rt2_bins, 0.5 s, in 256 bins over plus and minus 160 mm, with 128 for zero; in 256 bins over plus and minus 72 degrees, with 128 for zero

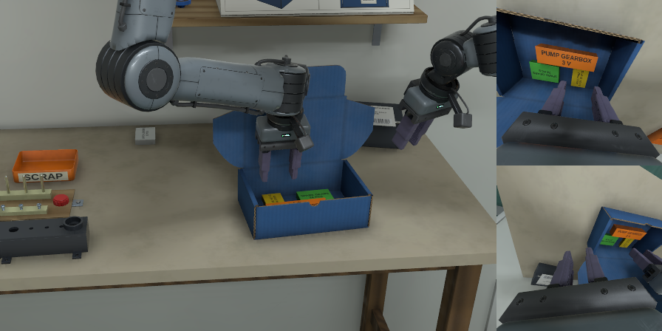R 156 -192 170, 34 18 -92, -42 91 2, 26. L 202 49 93, 18 0 -98, -2 100 0, 49. Base. Camera -969 351 746, 87 -18 -47, -19 -98 2

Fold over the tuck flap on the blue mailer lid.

0 157 137 148 132 122 185 184 127 123 217 124 102 107 254 128 128 128
